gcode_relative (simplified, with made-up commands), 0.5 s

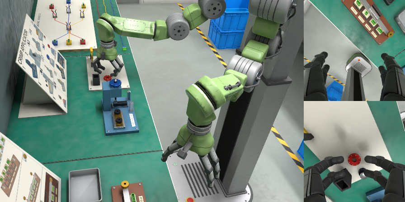R 509 -270 839, 0 0 -100, -84 55 0, 44, tips 19 -30 130, 18 30 130, -18 30 130, -18 -30 130. L 386 461 998, 0 0 -100, 65 -76 0, 126, tips 18 74 147, 18 -74 147, -18 -74 147, -18 74 147. Base. Camera 682 970 1681, -24 -74 -62, -96 26 7

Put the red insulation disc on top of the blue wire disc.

T1 G91 G1 X1.2 Y0.5 Z-31.8 A0.0 B0.0 C0.0 S33.1
T1 M100 (thumb) 0.0 1.3 0.0
T1 M100 (index) 0.0 -4.4 -0.1
T1 M100 (middle) 0.0 -4.4 -0.1
T1 M100 (ring) 0.0 4.4 -0.1
